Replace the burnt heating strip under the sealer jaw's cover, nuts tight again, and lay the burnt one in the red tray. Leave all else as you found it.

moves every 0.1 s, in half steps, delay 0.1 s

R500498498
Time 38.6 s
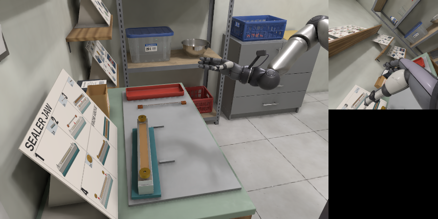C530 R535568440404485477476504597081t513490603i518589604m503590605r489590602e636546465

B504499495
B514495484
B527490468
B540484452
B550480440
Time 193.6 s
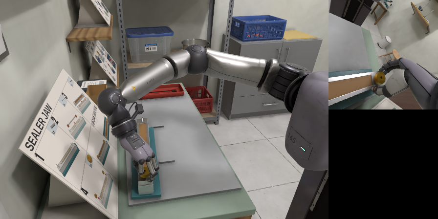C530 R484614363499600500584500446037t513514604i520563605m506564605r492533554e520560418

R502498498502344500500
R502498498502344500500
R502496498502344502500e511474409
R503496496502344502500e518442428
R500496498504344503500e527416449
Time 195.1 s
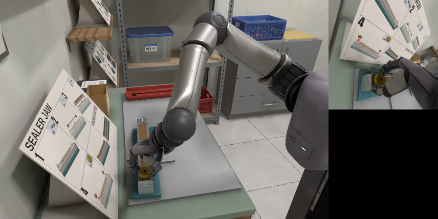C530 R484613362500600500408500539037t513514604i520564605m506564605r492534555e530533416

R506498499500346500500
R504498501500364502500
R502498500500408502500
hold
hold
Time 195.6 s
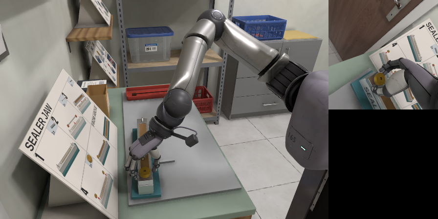C530 R485613363500600500410500457037t513514604i520564605m506564605r492534555e534536434

hold
hold
hold
hold
R502498498500502500500t500505500i500496500m500495500
R502498498500504500500
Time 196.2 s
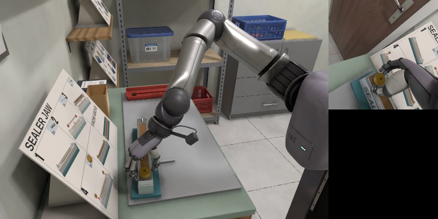C530 R484613362500600500410500457037t513514604i520564605m506564605r492534555e534536434

R502498498500508500500t500505500m500495500
R502498498500512500500t500504500i500497501m500495500
R502498498500522500500t500504500i500497501
R500498498500540500500t500504500i500496500
R500500498500578500500t500504499i500499499m500498499
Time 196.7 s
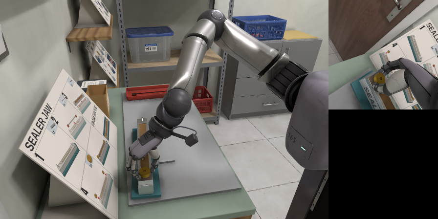C530 R485613362500600500407500463026t513520604i520559606m506557606r492534555e534535433

R500500498500616500500t501511497i499496498m499494497r500501498
R500500498500642500500t503519494i499493498m499490496r500500497
R498498498502652502500t503519494i499492498m499490496
R498498500502656502500t502520494i499492498m500489496r500500498
R500498500502658500500r500500498
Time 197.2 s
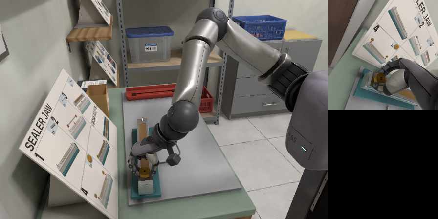C530 R484613363501600500412501547022t513522604i520555604m505556605r492534552e530533411

R500498500500658500500r500500498
R502498500500656500500r500500498
R502498500500656500500r500500498
R502498500500656500500
R502498500500656500500t504520493m499489496r500501498
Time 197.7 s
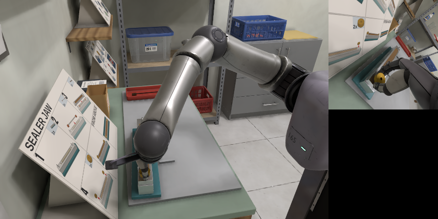C530 R484613363500600499504501600022t512522604i520555604m506556605r492534550e525544394

R502498500500656500500
R502498500500656500500
R502500500500656498500
R502498500500656498500t502519494r500501499
R502500500500656500500e485512589
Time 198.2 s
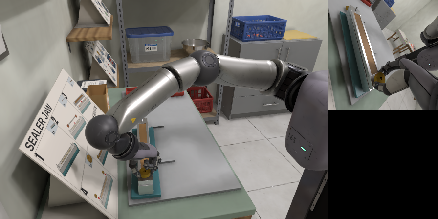C530 R484614363500600500587501550021t514523604i520556605m505557605r492535548e522555393

R504500501500658500500e487514632
R502500498500658500500e500518658
R502498498498658500500t500518495
R502498498498658500500
R502498498498658502500
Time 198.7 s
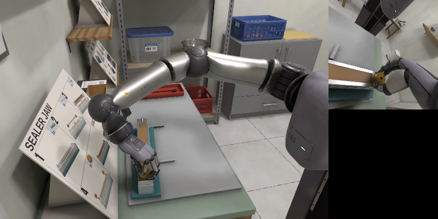C530 R485614363500600501576501436021t513522604i520556604m505557605r492536547e522557423

R502498498498656502500
R501498496498652502500
R501498494498644502500t501517495i499494499e557392524
R501498496496608501500m500489496
R502498498496562501500m500490497
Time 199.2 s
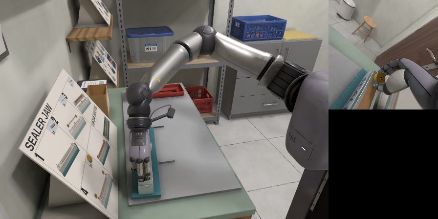C530 R485614363500600501479501402022t513522604i520556605m505556605r492536547e533540436

Rt500516495i499495499m500491497
Rt500511497i500498500m499493498
Rt500508498i500499500m499494498
hold
Rt500505499m500496499
R500500498502496500500t500501500i500499500m500499500
R500500498502484500500t500499500i500501500m500501500
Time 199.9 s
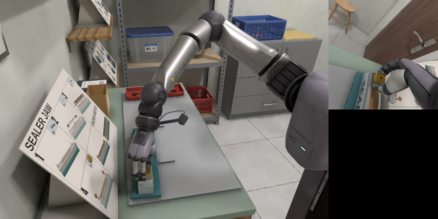C530 R485614363500600500462500407023t512521604i520556605m505557606r492536547e535537436

R500500498500464500500t500498500i500503500m500503500
R500500500500434500500t500497500i500504500m500504500
R500500500500400500500t500494500i500507500m500507500r500499501
R500500502500370500500i500505500r500499504
R502498500500352500500t500497500r500498505
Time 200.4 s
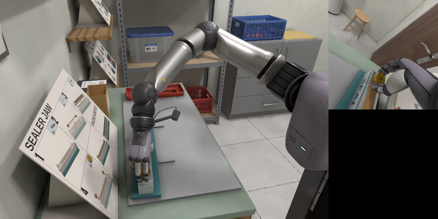C530 R485614363500600501493501400031t513517605i520561605m505561606r492536547e531547438

R502498498498346500500m500501500r500498505
R502498498498344500500m500500499r500499505
R502498498500344498500
R502498498502344498500
R503498496502344500500
